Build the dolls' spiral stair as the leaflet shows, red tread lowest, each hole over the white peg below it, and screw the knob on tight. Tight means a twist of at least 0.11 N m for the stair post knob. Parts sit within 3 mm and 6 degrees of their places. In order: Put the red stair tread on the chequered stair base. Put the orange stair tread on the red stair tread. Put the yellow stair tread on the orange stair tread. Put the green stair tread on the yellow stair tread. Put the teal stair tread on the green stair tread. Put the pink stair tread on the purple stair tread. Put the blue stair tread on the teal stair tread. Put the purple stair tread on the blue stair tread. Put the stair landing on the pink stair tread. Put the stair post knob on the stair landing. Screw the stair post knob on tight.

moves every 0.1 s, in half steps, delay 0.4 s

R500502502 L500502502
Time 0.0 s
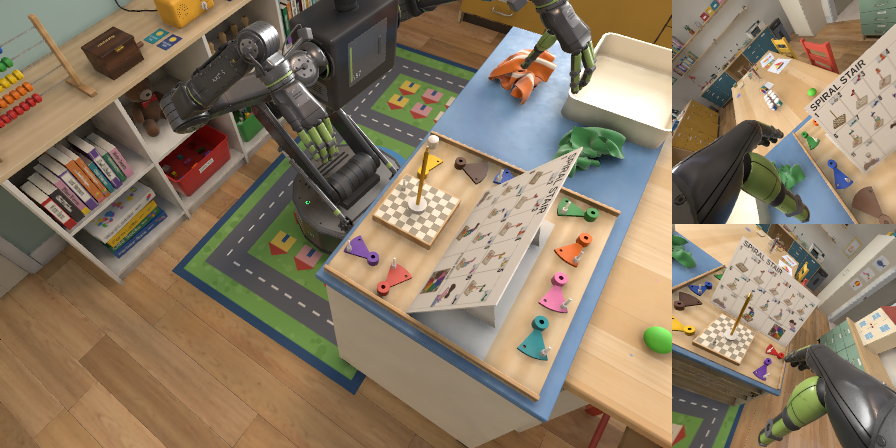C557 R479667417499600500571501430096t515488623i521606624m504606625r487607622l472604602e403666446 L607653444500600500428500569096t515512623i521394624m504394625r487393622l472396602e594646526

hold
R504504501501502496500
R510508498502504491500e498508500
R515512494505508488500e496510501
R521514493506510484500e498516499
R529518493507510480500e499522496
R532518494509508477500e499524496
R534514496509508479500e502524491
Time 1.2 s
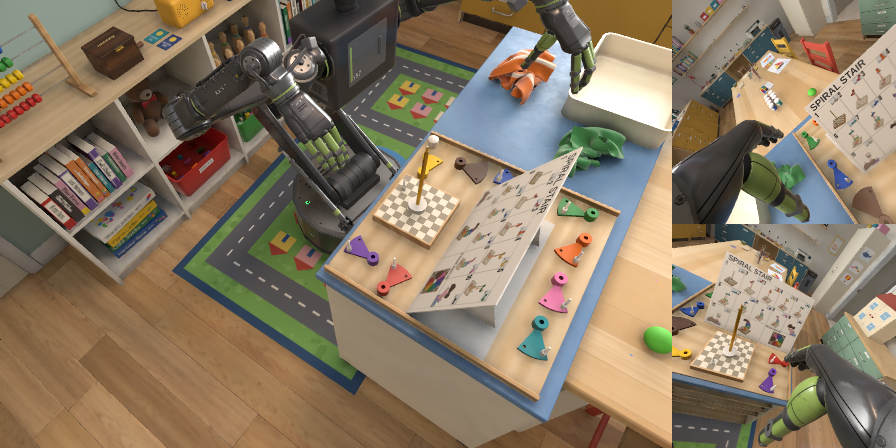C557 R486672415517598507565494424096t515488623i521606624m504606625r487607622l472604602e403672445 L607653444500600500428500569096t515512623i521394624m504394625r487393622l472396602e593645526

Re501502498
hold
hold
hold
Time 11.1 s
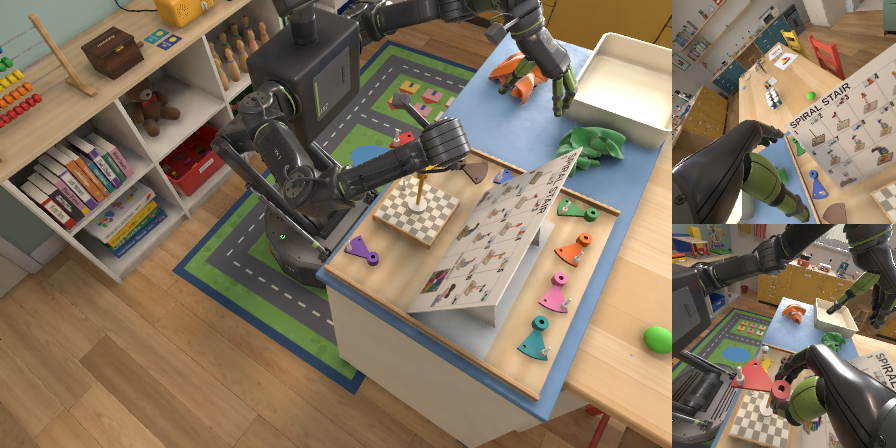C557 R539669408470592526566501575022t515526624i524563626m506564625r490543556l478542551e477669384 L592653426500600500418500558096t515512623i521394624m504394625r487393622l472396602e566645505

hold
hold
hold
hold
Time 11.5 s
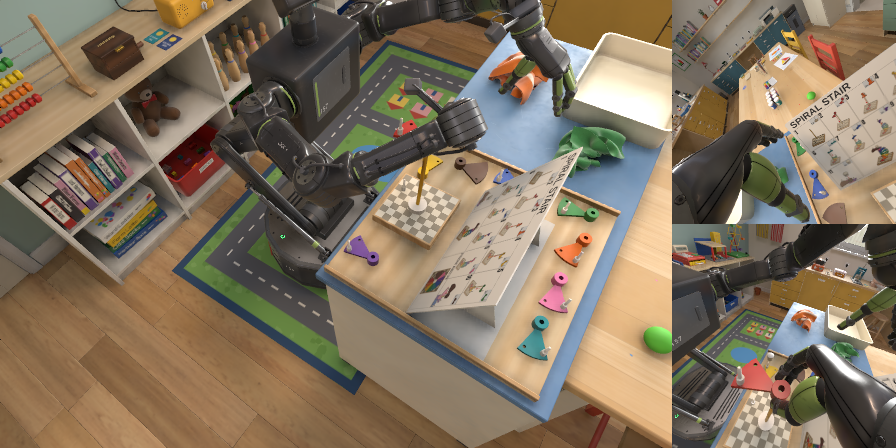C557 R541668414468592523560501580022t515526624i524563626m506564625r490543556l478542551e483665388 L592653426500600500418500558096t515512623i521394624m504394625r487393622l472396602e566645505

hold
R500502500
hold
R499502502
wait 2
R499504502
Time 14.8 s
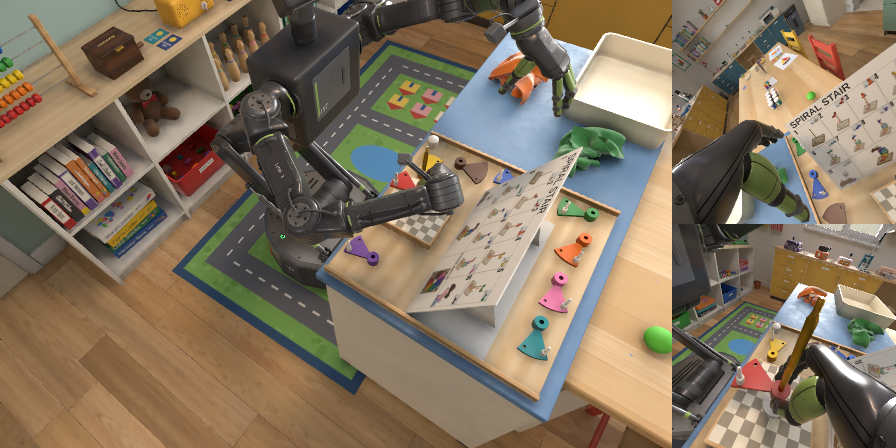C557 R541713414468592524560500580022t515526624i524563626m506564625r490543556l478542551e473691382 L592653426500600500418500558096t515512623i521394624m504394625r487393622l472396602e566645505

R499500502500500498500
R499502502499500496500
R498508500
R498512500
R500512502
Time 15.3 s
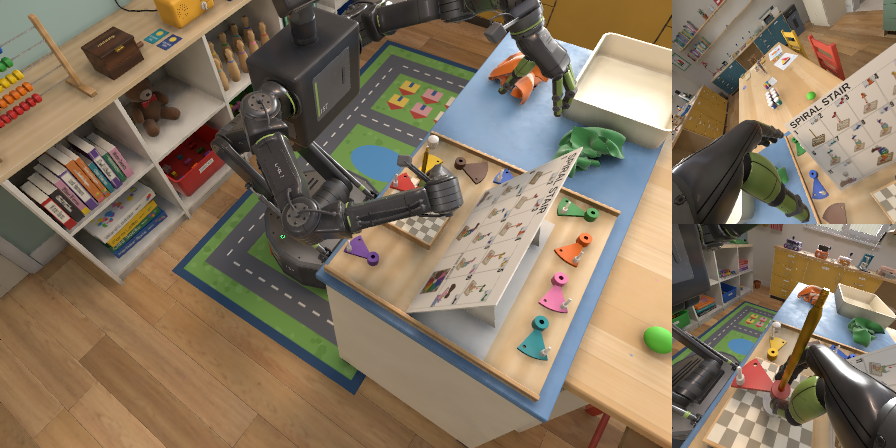C557 R541714414468592524560500580022t515526624i524563626m506564625r490543556l478542551e473691381 L592653426500600500418500558096t515512623i521394624m504394625r487393622l472396602e566645505

R500510502
R499510502
R498512500
R498514500
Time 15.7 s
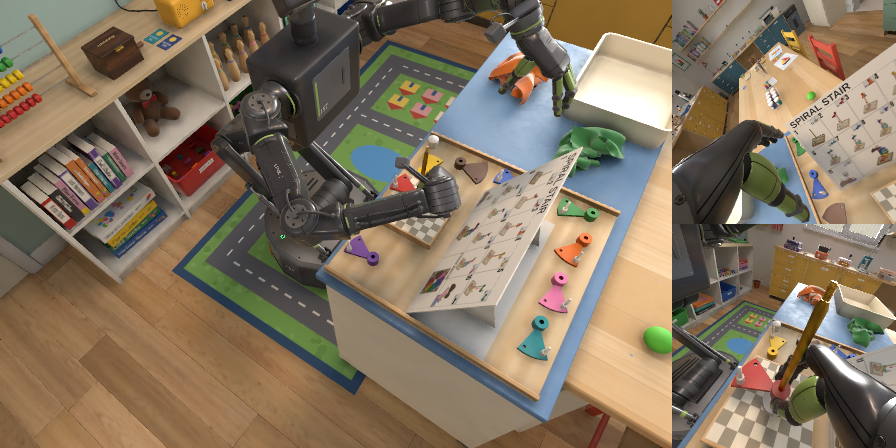C557 R541716414470592524560499580022t515526624i524563626m506564625r490543556l478542551e472692381 L592653426500600500418500558096t515512623i521394624m504394625r487393622l472396602e566645505

R500512502i498493498
R500512502
R499512502
R498514500
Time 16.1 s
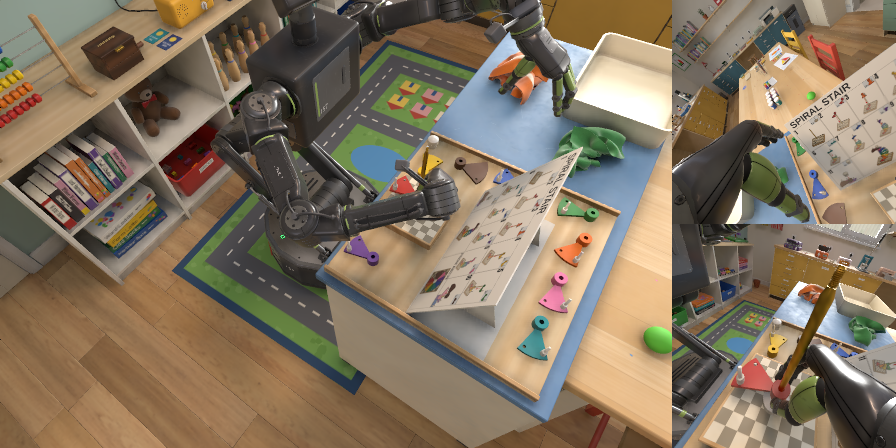C557 R541718414470592524560499580022t515526624i524563626m506564625r490543556l478542551e472693381 L592653426500600500418500558096t515512623i521394624m504394625r487393622l472396602e566645505

R500512500
R500512502
R500512502
R500508500
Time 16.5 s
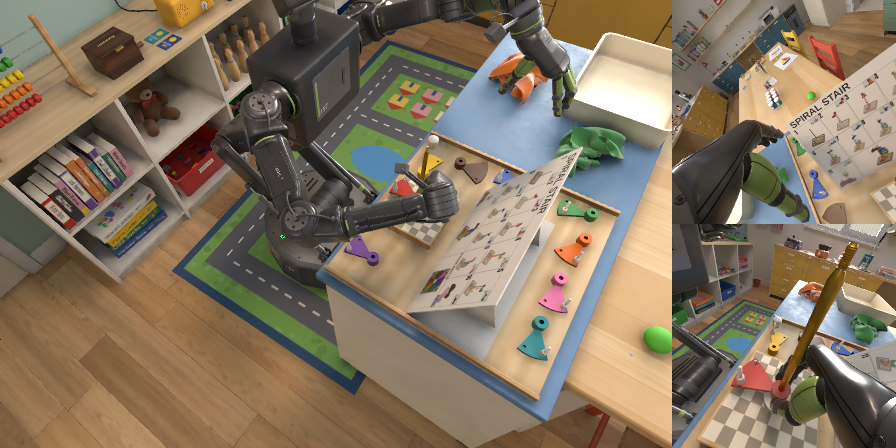C557 R541720414469592524560500580022t515526624i523563626m506564625r490543556l478542551e471694381 L592653426500600500418500558096t515512623i521394624m504394625r487393622l472396602e566645505

hold
hold
Rt500507499i500496499m500496499
Rt501500500i500500501m500499500
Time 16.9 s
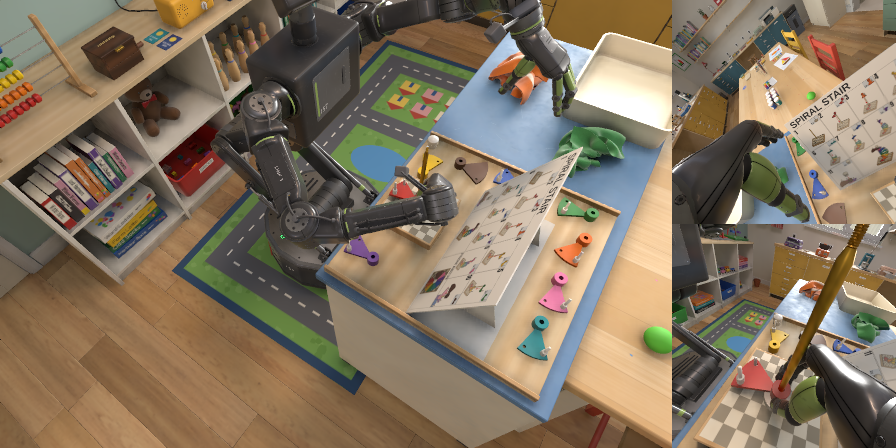C557 R541723414469592524560500580022t515526624i523563626m506564625r490543556l478542551e471695381 L592653426500600500418500558096t515512623i521394624m504394625r487393622l472396602e566645505

Rt500498500i500502500m500502500
R498500500t500496500i499504500m500504500
R499496502t499490500i500512499m500511500r500499502l500499501
R499488502t499490500i500514499m500512500r500496504l501497503
R499472502t500494499i500509499m500508499r500499505l501498506
R499456502t500499500i500503500r500499503l500499504
R499450502r500501504l500500502
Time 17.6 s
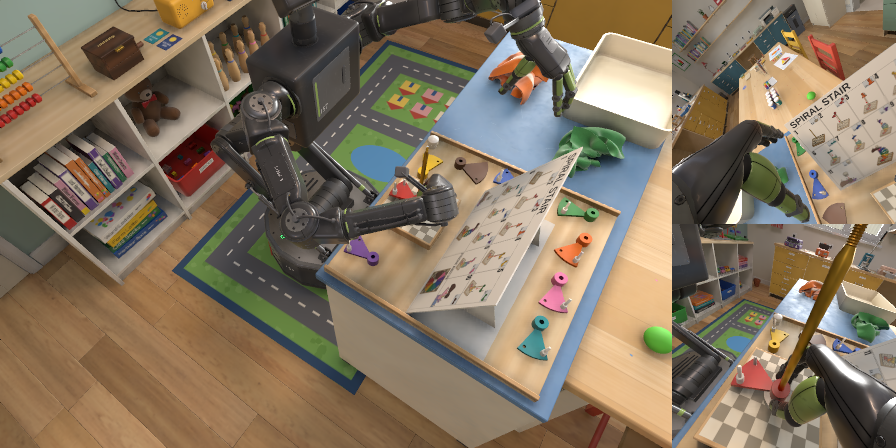C557 R541723414469592524560500580029t516523625i523567626m506568626r490543556l478542551e471696381 L592653426500600500418500558096t515512623i521394624m504394625r487393622l472396602e566645505

R499454502r500501503l500500502e510470500
R499472502r500501503
Rr500500502
Rl500500502
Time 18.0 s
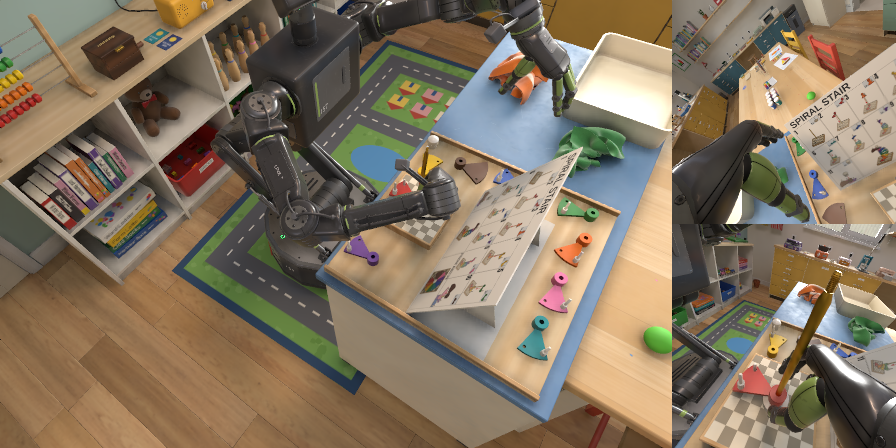C557 R541716414470592524560500580047t515516624i523578625m506577625r490541561l478540556e472693381 L592653426500600500418500558096t515512623i521394624m504394625r487393622l472396602e566645505

Rr500499501
R500498502500502500500r500499501l501500501
R498484500500514500500
R497468495500528498500r500499501l501499501
R495464489498544499500
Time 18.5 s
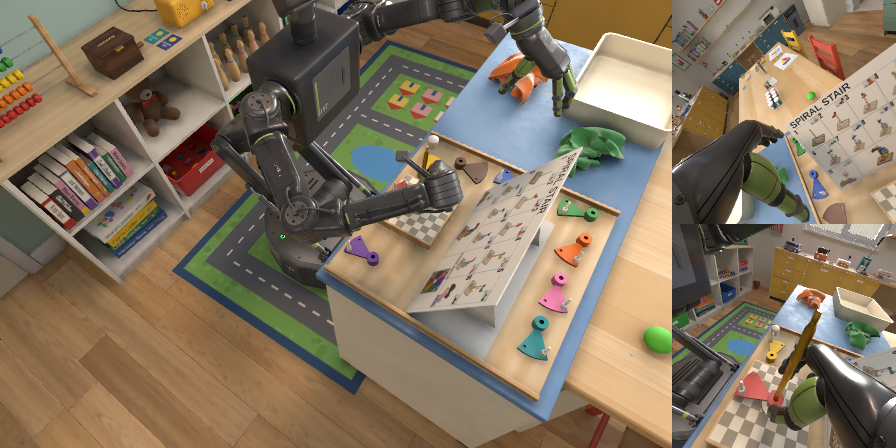C557 R541710414470592524560499580046t515516625i523578626m506577625r490541564l478540558e472689381 L592653426500600500418500558096t515512623i521394624m504394625r487393622l472396602e566645505

R495468487498554500500
R495470487498558499500
R494470485498558499500
R496470484498560500500e444474489
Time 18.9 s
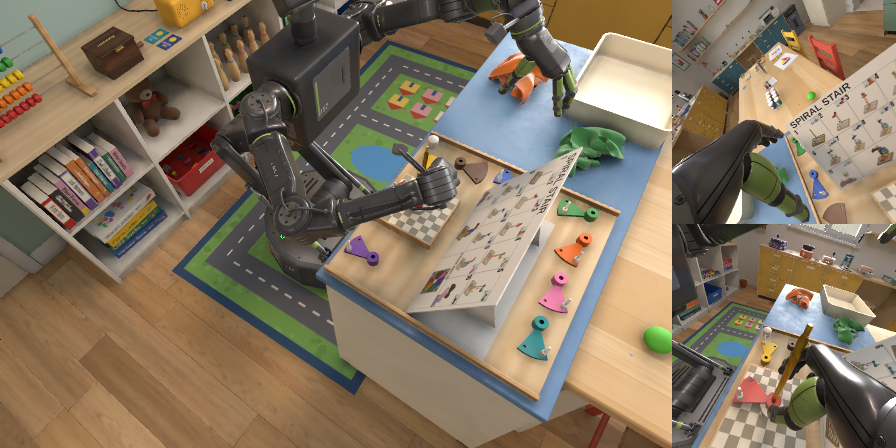C557 R541706413474593528572499570046t515516625i523578626m506578625r490540566l479539559e469688380 L592653426500600500418500558096t515512623i521394624m504394625r487393622l472396602e566645505

R496472484500560500500
R494470485498558499500
R494470485498558500500
R497472486498560500500
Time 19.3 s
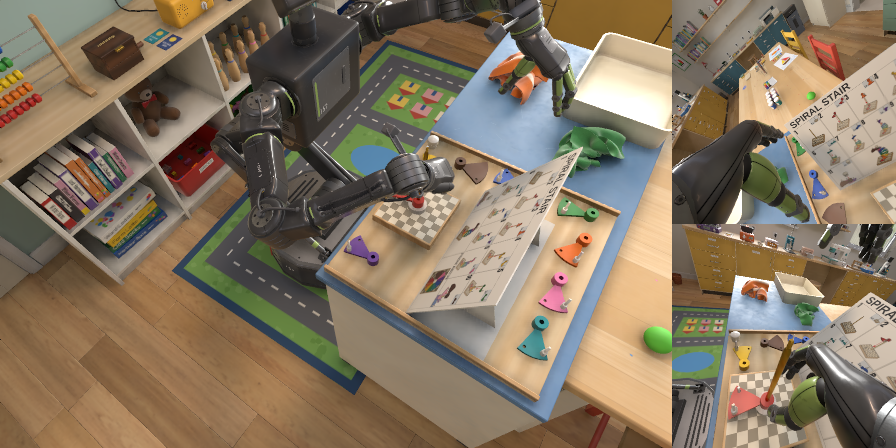C557 R540700410486593534592500538046t515516625i523578626m506578625r490540566l479539560e457685377 L592653426500600500418500558096t515512623i521394624m504394625r487393622l472396602e566645505

R497472486498560500500
R497472486498560500500
R496470484500556502500
R496466483500544502500
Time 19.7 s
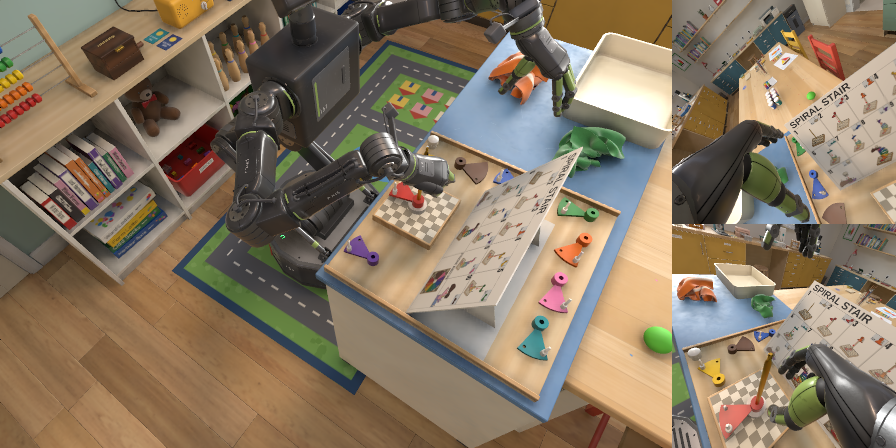C557 R540692405504594535599500489046t515516625i523578626m506578625r490540566l479539560e447679375 L592653426500600500418500558096t515512623i521394624m504394625r487393622l472396602e566645505

R498468482498528500500
R500480490498512500500
R500494500500504500500
hold
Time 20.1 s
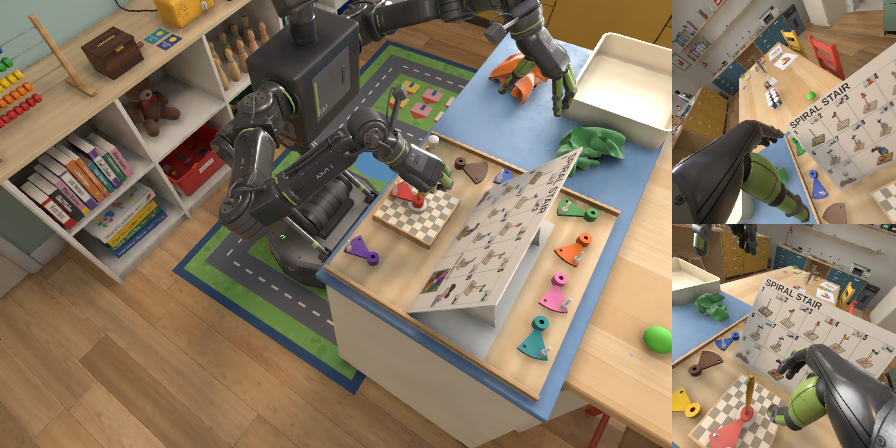C557 R540686402516594530588500452046t515516625i523578626m506578625r490540566l479539560e445674376 L592653426500600500418500558096t515512623i521394624m504394625r487393622l472396602e566645505

hold
hold
hold
B500500497
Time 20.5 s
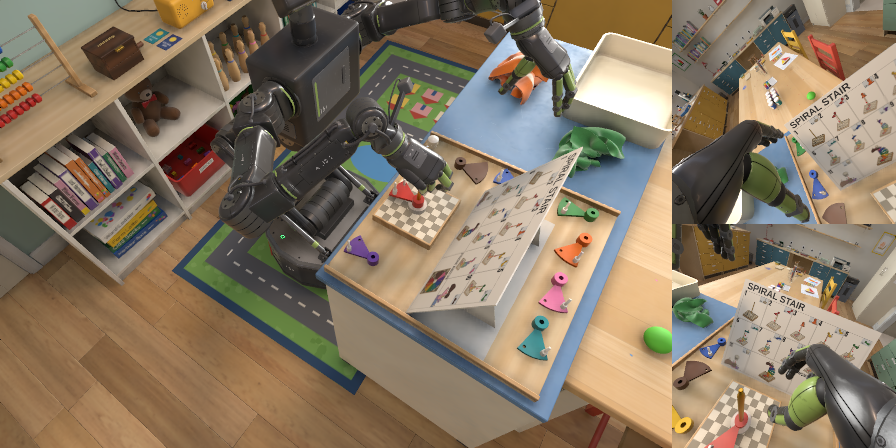C557 R540681399520594527581500441046t515516625i523578626m506578625r490540566l479539560e446671376 L592653426500600500418500558096t515512623i521394624m504394625r487393622l472396602e566645505

B500500487
B500500472
B500500457
B500500446
B500500437
B500500431
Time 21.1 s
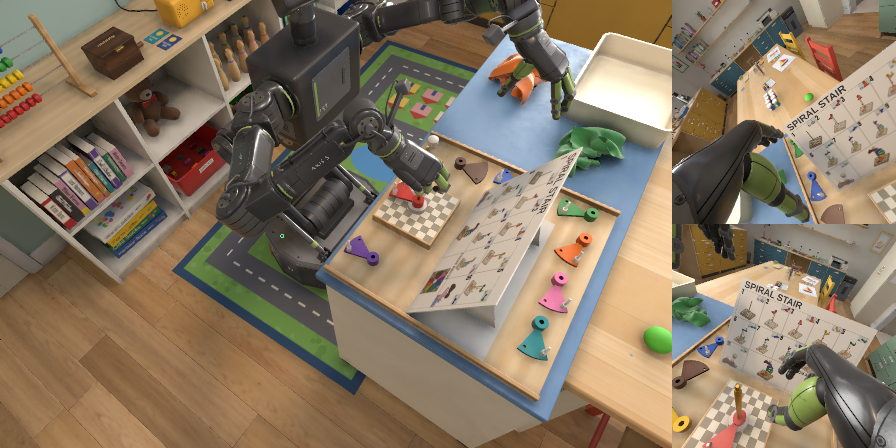C557 R537682397521594527579500439046t515516625i523578626m506578625r490540566l479539560e444671376 L590653423500600500420500560096t515512623i521394624m504394625r487393622l472396602e566645504

B500500428
B500500428
B500500431
B500500438
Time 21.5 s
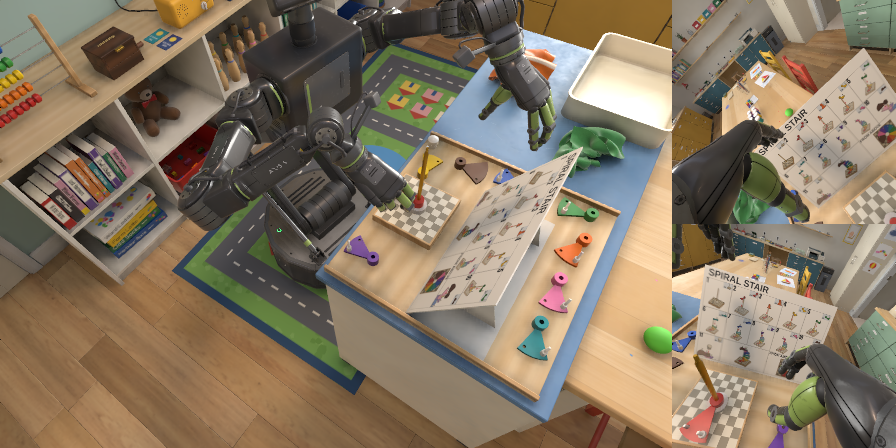C557 R517682387525594523568500426046t515516625i523578626m506578625r490540566l479539560e424671382 L574653403500600500431500573096t515512623i521394624m504394625r487393622l472396602e565645488

B500500447
B500500459
B500500473
B500500487
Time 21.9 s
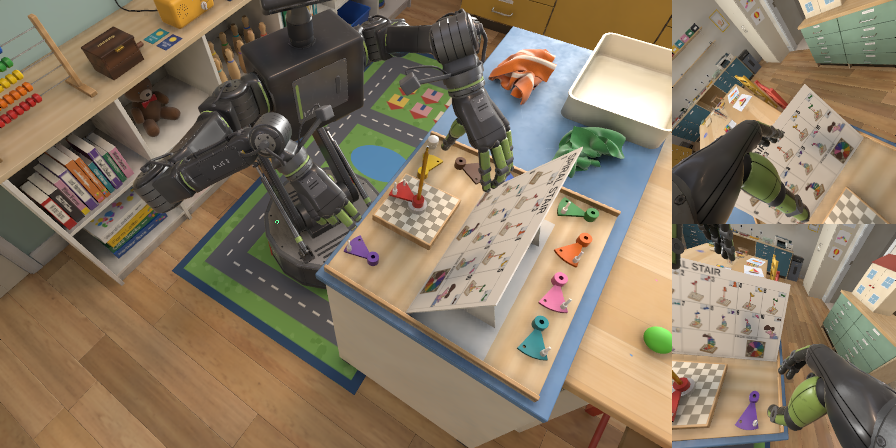C557 R494682379529594518552500415046t515516625i523578626m506578625r490540566l479539560e399671394 L553653385500600500446500584096t515512623i521394624m504394625r487393622l472396602e559645468

hold
hold
R500500502
hold
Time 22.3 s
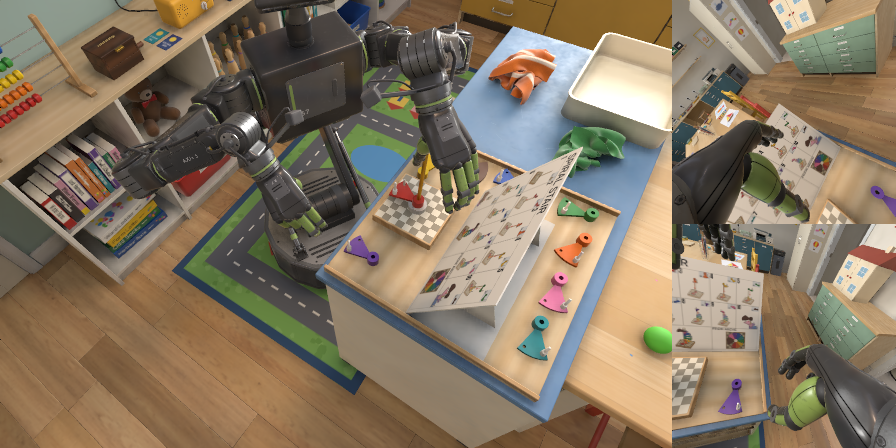C557 R477682377531594514541500409046t515516625i523578626m506578625r490540566l479539560e385671404 L536653374500600500458500591096t515512623i521394624m504394625r487393622l472396602e553645456

hold
hold
hold
hold
Li501500500m501500500r500516501l500505502
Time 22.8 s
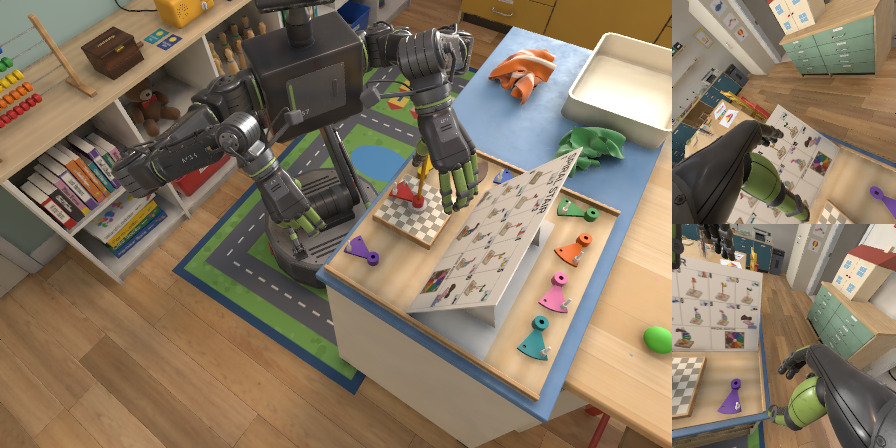C557 R477681377531594514540500409046t515516625i523578626m506578625r490540566l479539560e384671404 L536653374500600500458500591096t515512623i521394624m504394625r487393622l472396602e553645456

Li502500500r500543492l502529507
Li502500500m502500500r502562465l506558491
Lr503548448l507558463
Ll505533455
Ll501507467
Ll500500489
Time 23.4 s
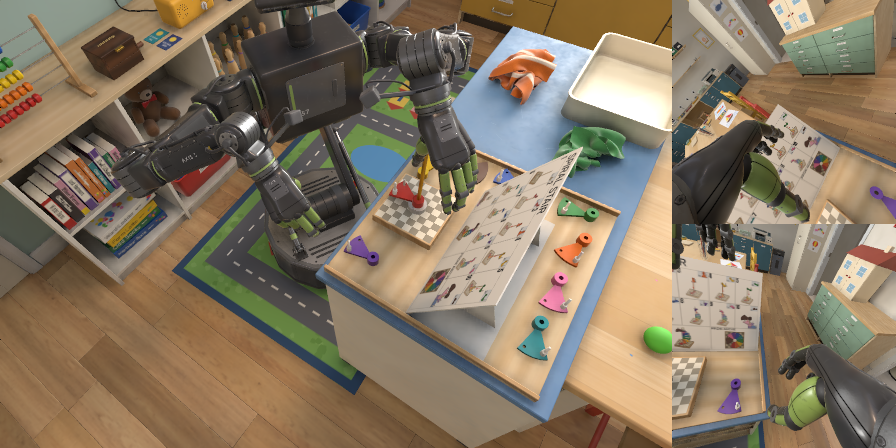C557 R477681377531594514540500409046t515516625i523578626m506578625r490540566l479539560e384671404 L536653374500600500458500591096t515512623i522395624m505394625r487425619l473414608e553645456

L503502503t500497501i501504501m500504500r500499495l500500495
R501502518 L520502505t500488501i501515501m500512500
R500502539 L546500509m500512500
R498500565 L578500514497494505500t500487500i500511500m500512500
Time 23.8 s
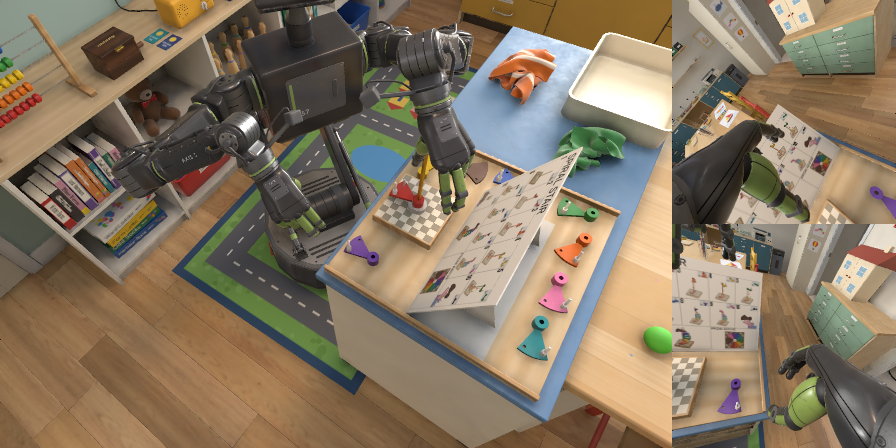C557 R477681377531594514540500409046t515516625i523578626m506578625r490540566l479539560e384671404 L536653374500600500458500591096t515512623i523394624m506394625r490460570l479461563e553645456

R497500585 L603502515496490507500t500490500m500511500
R496502590 L620502517496486509500t500494500i500505500m500505500
R496504583 L628500517495482512500t500498500i499500500m501500500
R497504569 L631504519493482512500t500493500i500503500m500502500l501500499e545506532
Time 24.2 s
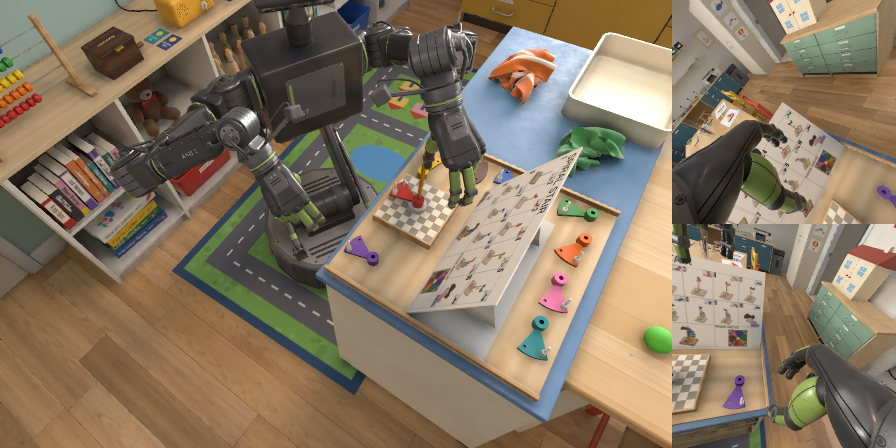C557 R477682382531594514540500409046t515516625i523578626m506578625r490540566l479539560e384671405 L543653375500600500458500591079t515501624i524409625m506405625r490459566l478461560e556646457

R497502552 L629508519492482510500t500498500l501500500
R498502532 L629516519492480510500t500493500i500504500m500504500l500500499
R499502513 L626528518492480510500t500502500i500501500m500501500l500500501
R501502504 L624542518490482511500
